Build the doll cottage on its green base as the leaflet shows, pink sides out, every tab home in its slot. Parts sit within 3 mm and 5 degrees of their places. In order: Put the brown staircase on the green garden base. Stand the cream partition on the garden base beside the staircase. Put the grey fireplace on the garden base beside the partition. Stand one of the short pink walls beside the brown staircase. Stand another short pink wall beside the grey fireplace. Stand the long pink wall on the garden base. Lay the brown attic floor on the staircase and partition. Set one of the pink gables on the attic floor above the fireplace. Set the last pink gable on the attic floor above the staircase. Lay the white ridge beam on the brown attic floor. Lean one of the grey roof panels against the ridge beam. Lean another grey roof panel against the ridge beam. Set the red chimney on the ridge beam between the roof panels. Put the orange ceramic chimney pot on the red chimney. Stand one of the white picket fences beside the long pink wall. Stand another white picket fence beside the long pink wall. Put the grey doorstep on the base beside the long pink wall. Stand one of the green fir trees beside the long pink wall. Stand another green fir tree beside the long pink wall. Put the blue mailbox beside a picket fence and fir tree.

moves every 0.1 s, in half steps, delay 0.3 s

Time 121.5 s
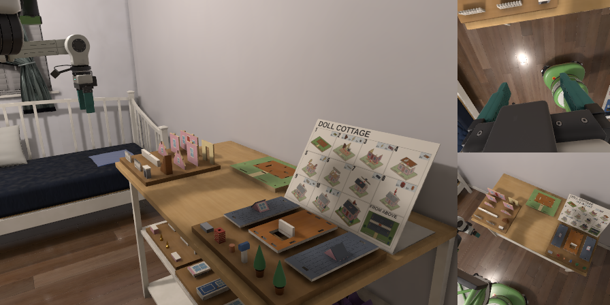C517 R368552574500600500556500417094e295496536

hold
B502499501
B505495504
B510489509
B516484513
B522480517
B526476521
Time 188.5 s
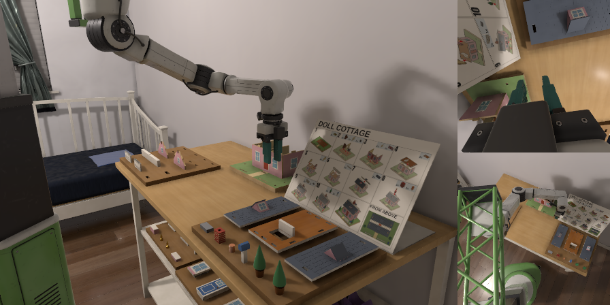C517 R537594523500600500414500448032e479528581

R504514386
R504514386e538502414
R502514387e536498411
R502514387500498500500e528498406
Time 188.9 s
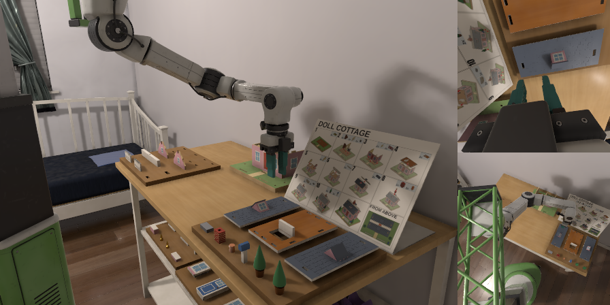C517 R538597499500600500414500448032e488530564

R502520387e522500401
R502526392e515500400
R501530409e508500412
R501532431
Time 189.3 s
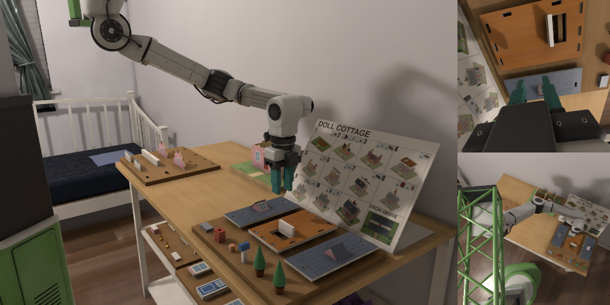C517 R538601474499600501415500447032e494530543

R502530458
R500526478
R500514493
hold
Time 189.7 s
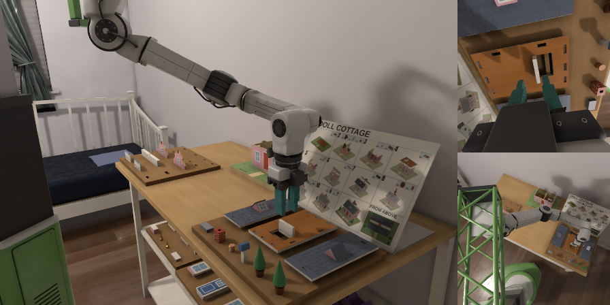C517 R538608459499600501415500447032e495530526

hold
R500500500
R500502500
R499518498
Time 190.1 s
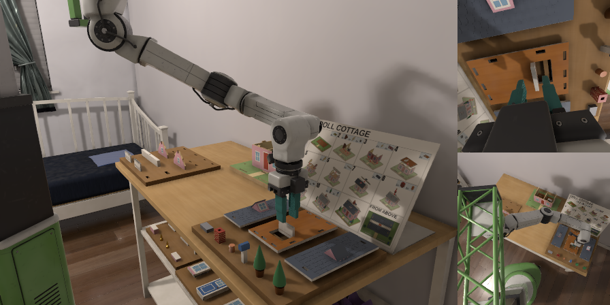C517 R538609458500600500415500447032e495531525

R496534498499502498490
R496542498
R498536501
R500522500
R500508500
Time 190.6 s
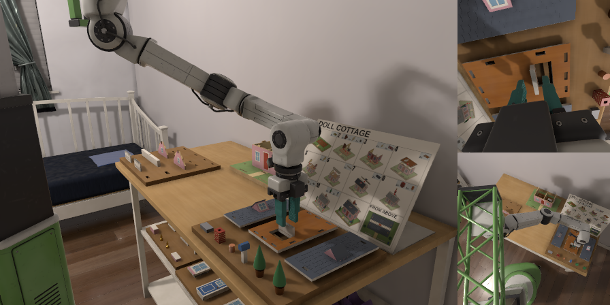C517 R538614458500600500415500448032e493534523

hold
R500498500500500500478
R500498500
hold
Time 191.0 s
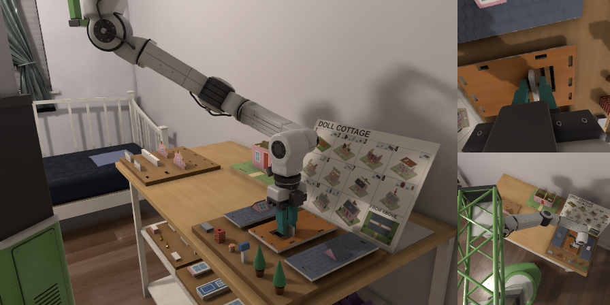C517 R538619458500600500414500448022e492535522

hold
hold
hold
R500484500
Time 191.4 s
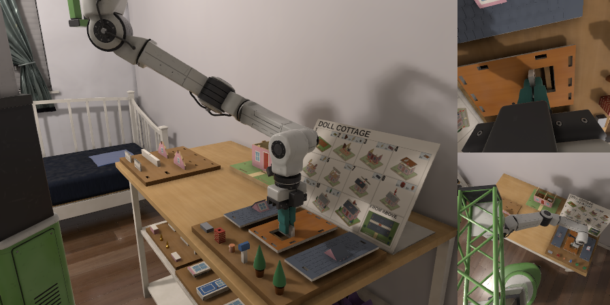C517 R538618458500600500414500448007e492535522

R498466504
R489450516500504500500
R475444532500510500500
R460446556501520502500e501492587
R447452576501528502500e494492606
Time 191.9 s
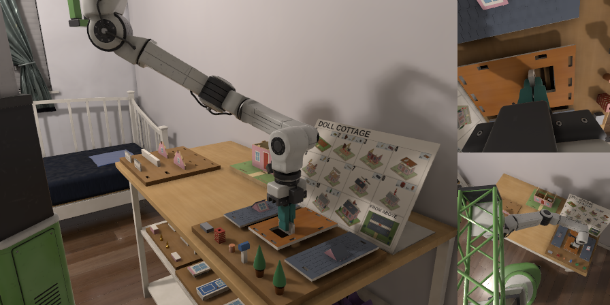C517 R537614458500600500414500448007e493534527

R444460590501532502500
R442468596501534502500
R447474600501534502500
R451478602501534502500e462488605
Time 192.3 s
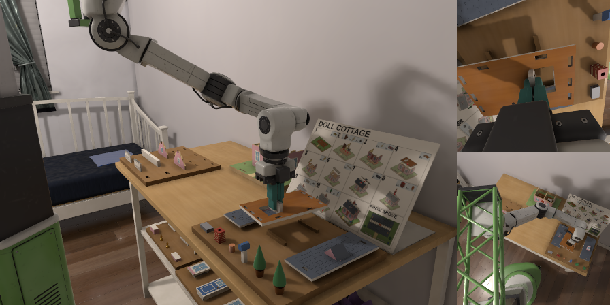C517 R528603471501600500407501463007e492533549

R456480606501532502500e458480602
R461482610501532502500e453476601
R468482610501534502500e448472597
R476482612501534502500e446466591
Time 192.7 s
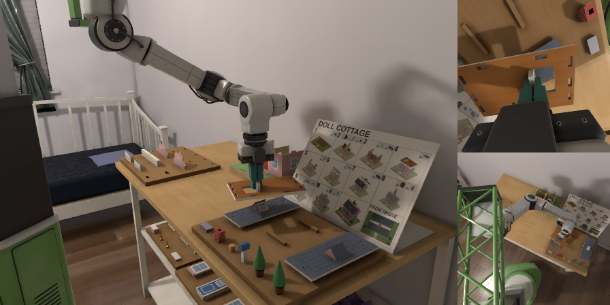C517 R518598493501600500401501487007e484530571

R485482614501534502500e443462586
R492482614501534502500e442458580
R501482613500532500500e442456570
R508482613500532500500e444456561
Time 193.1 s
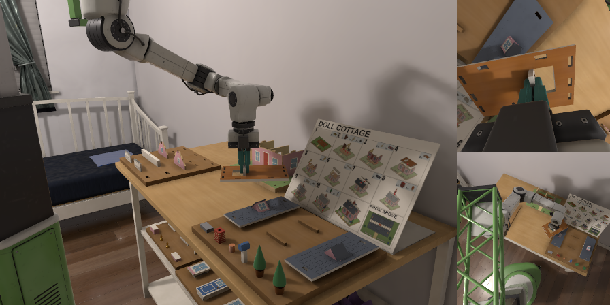C517 R512594516500600500401500511007e472524591

R517480612500532500500e449460551
R525480610500532500500e456460542
R533482607500532500500e467460533
R539482606502532499500
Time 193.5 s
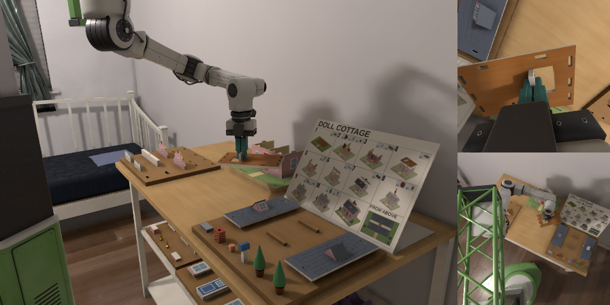C517 R512590541500600500406500535007e460515605

R545484604502534499500
R550484601500534500500
R556488599499532498500
R561494596501532497500e514488496
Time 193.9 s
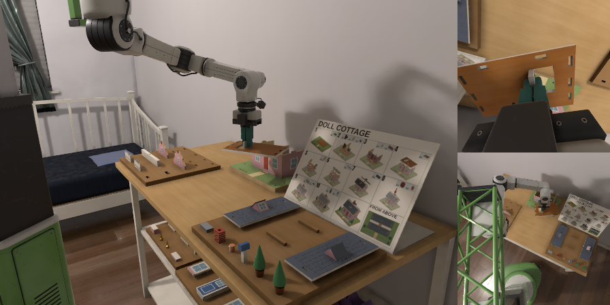C517 R520587564500600500418500557007e454507611

R565502591502534499500e529492486
R566510586502532499500e541498479
R558524570502524499500
R545532552501516497500
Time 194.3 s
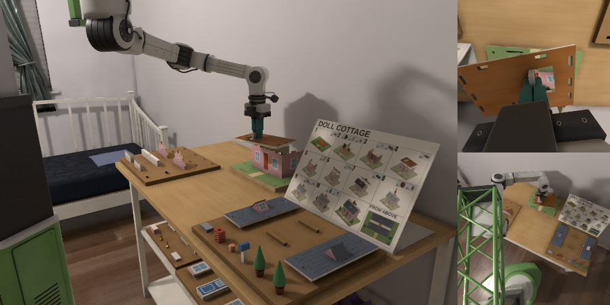C517 R532585585500600500434500575007e457505609

R527534528501510497500
R512528511502506499500
R503516501
hold
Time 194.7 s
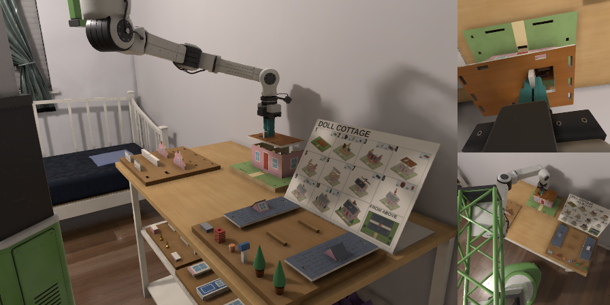C517 R543590599500600500447500585007e464509604

R499500498
hold
hold
hold
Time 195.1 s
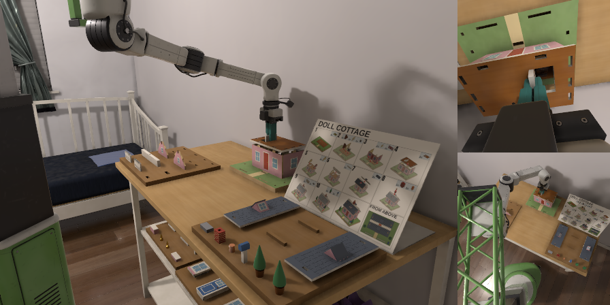C517 R544593600500600501448500586007e465510603

hold
R502500499
R502506499
R499512498
R499516498
R500514500
R502508499
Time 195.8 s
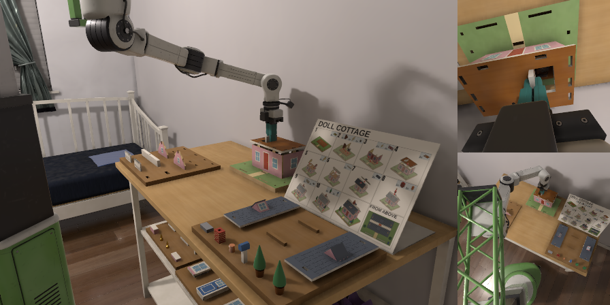C517 R544595600500600500448500586007e465511603

R500502500
R500502500500500500500
hold
hold
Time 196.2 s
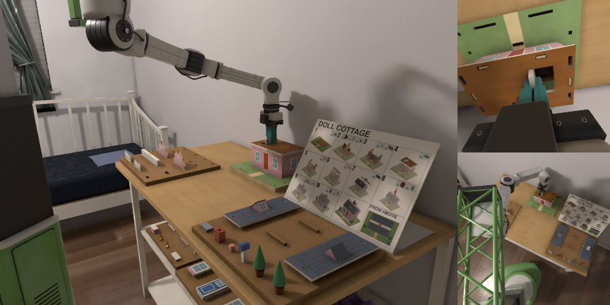C517 R544597600500600500448500586007e466512602

R500502500500500500519
hold
hold
hold
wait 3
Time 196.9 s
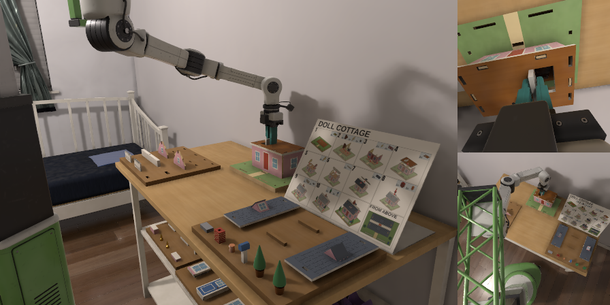C517 R544597600500600500448500586022e466512602

hold
R499478498
R496456500
R477440505500492500500e472464530
R457442506500482500500e452464540
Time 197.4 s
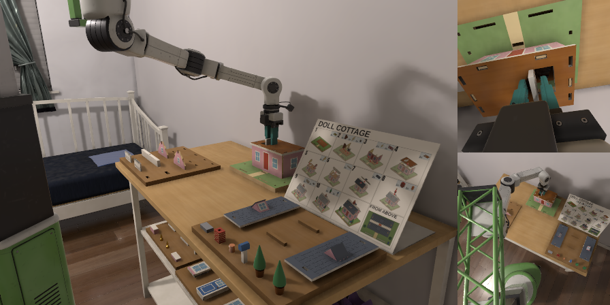C517 R544597599500600500448500586026e466512602

R435460510500474500500e435474544
R424482511498466501500e429486541
R418496512498462501500
R418504512500462500504
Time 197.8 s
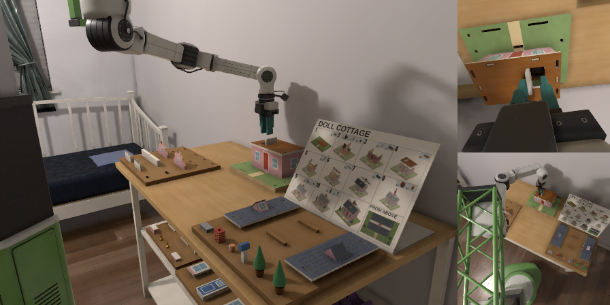C517 R536585601500600500439500579026e456505610

R418508512500462500500
R418508512498462501500e423502520
R417510510498462501500e424498518
R418510512501462502500
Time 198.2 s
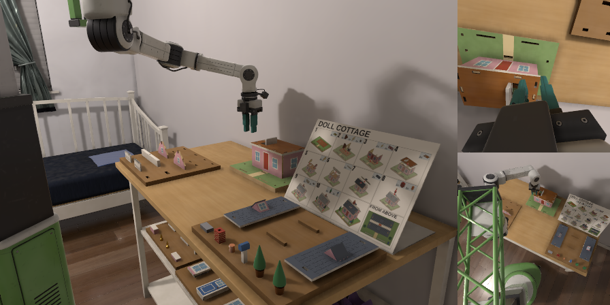C517 R518585604501600500419500559026e439505617

R418512512501464502500
R418512512498464501500
R418512512498462501500
R419510511498462501500
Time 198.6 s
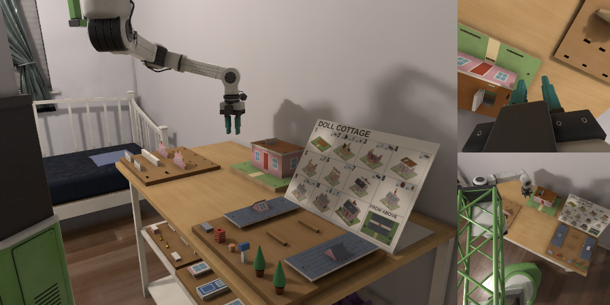C517 R500587606500600501406500534030e422505620

R419510511500464500500e423500494
R418512512501464502500
R418512512501462502500
R418514512498462501500
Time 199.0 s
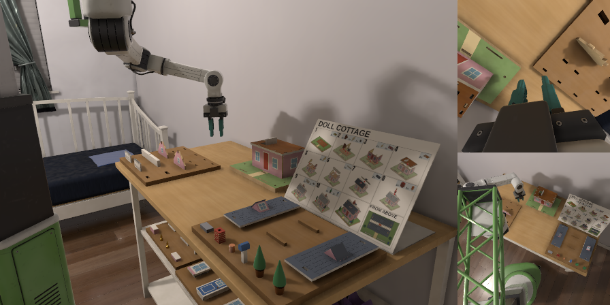C517 R483590609501600500400501507030e404507620

R419514511498462501500
R421518510500462500500
R422520512500464500500e427504471
R425522512500466500500e434502471
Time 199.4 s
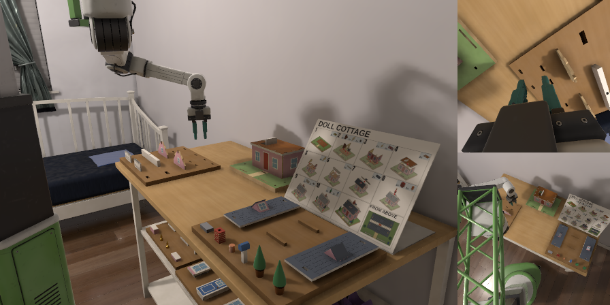C517 R465593612500600500402500478030e387508616

R434528511501472502500
R448530507500478500500
R464528504500484500500
R481524503500492500500
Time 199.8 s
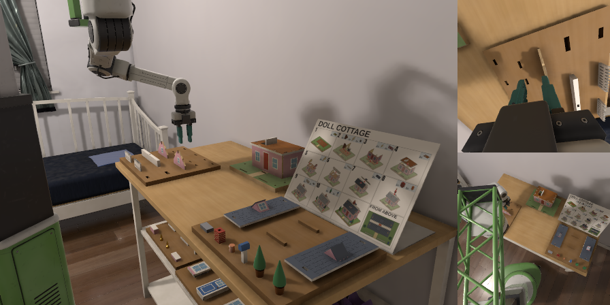C517 R449598614500600500411500455030e372510609

R493514500
hold
hold
hold
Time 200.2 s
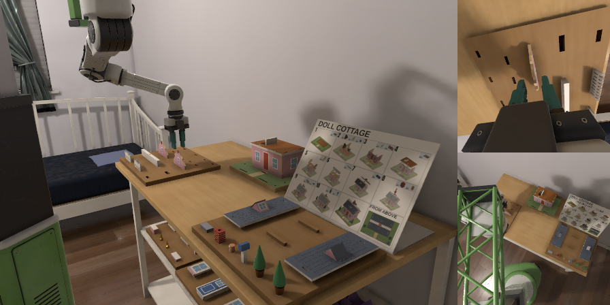C517 R444603615500600500414500448030e368513606

R502518499
R502536499500498500490
R500542500
R500536500
R500522500
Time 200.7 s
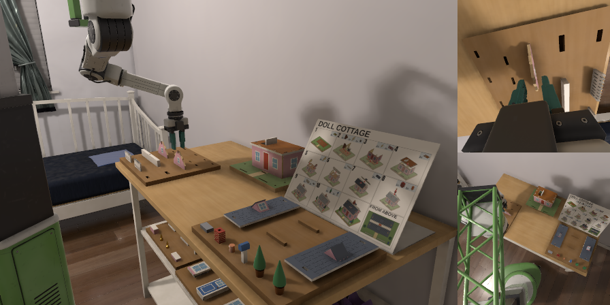C517 R444606614500600500414500448030e369515606

hold
hold
R502498499500500500480
hold
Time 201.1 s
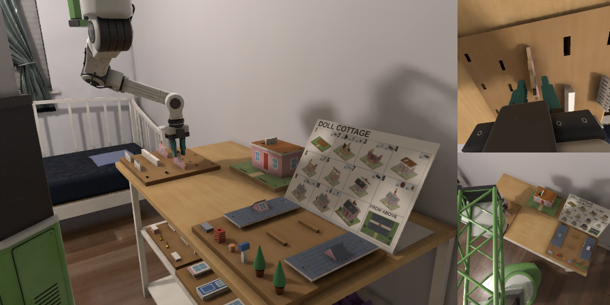C517 R444612615500600500415500448021e370518605

R500500500
hold
hold
hold
